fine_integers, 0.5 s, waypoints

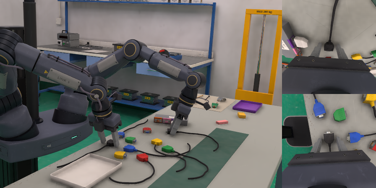R 471 -41 17, -3 34 -94, 100 7 0, 50. L 578 234 17, -29 -18 -94, 53 -85 0, 50. Camera 1237 -935 480, -56 79 -23, 81 59 4
47150,-4072,1694,-19487,-20997,-3403,4983,57791,23426,1698,28892,8278,-5110,5047

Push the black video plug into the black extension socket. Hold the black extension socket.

47132,-4039,1734,-19488,-21002,-3420,983,57781,23385,1728,28897,8269,-5092,1047
